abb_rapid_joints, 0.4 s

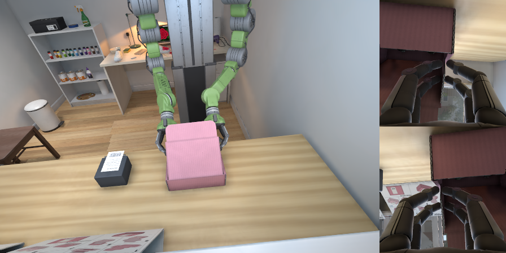R joints -11 -33 15 99 -21 -27 -48, 485 -163 109, 88 -1 -48, 4 100 5, 3, tips 19 -13 145, 18 6 143, -18 10 144, -18 -10 143. L joints -38 -36 37 78 -44 -46 -6, 487 49 109, 87 -1 -49, -1 100 -5, 7, tips 19 14 145, 18 -9 143, -18 -12 145, -18 11 144. Torso joints 779. Base. Camera 1017 -51 683, -77 -1 -64, 6 99 -9
T_ROB_R: MoveAbsJ [-11.4,-32.6,14.5,99.3,-21.1,-26.7,-48.4], vmax, fine, tool0;
T_ROB_R: g_MoveTo 3.3;
T_ROB_R: Set_thumb [19.0,-13.4,144.8];
T_ROB_R: Set_index [18.4,6.0,142.6];
T_ROB_R: Set_middle [-18.4,10.4,144.1];
T_ROB_R: Set_ring [-18.4,-9.9,143.3];
T_ROB_L: MoveAbsJ [-37.8,-35.7,37.4,77.9,-43.9,-45.9,-6.0], vmax, fine, tool0;
T_ROB_L: g_MoveTo 6.5;
T_ROB_L: Set_thumb [18.8,14.0,145.0];
T_ROB_L: Set_index [18.4,-8.5,143.2];
T_ROB_L: Set_middle [-18.4,-11.7,144.9];
T_ROB_L: Set_ring [-18.4,10.8,143.9];
Set_torso [779.4];
Set_base [0.0,0.0,0.0];

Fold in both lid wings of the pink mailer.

T_ROB_R: MoveAbsJ [-17.2,-42.7,18.5,110.6,-20.1,-37.4,-50.8], vmax, fine, tool0;
T_ROB_R: Set_thumb [19.0,-13.2,144.9];
T_ROB_R: Set_index [18.4,6.1,142.6];
T_ROB_R: Set_middle [-18.4,11.2,144.2];
T_ROB_R: Set_ring [-18.4,-9.1,142.9];
T_ROB_L: MoveAbsJ [-34.2,-48.3,51.0,86.3,-18.9,-58.2,-27.9], vmax, fine, tool0;
T_ROB_L: g_MoveTo 17.2;
T_ROB_L: Set_thumb [18.8,15.7,146.8];
T_ROB_L: Set_index [18.4,-15.9,146.7];
T_ROB_L: Set_middle [-18.4,-15.9,146.4];
T_ROB_L: Set_ring [-18.4,15.4,146.3];
Set_base [0.1,0.0,0.0];
